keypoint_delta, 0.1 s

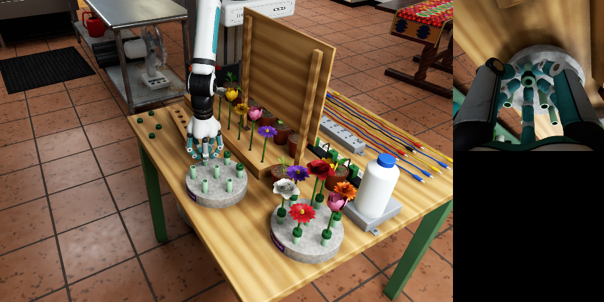R -64 690 871, 0 100 0, 68 0 -73, 29, tips 0 -23 146, 21 -8 146, 13 19 147, -13 17 146, -21 -6 147. Base. Camera 1578, 1 61 79, 100 -1 0

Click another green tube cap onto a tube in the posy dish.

R501481501493500506506500492t500496500i505499500m504504500r496505501l496498500 B500500500
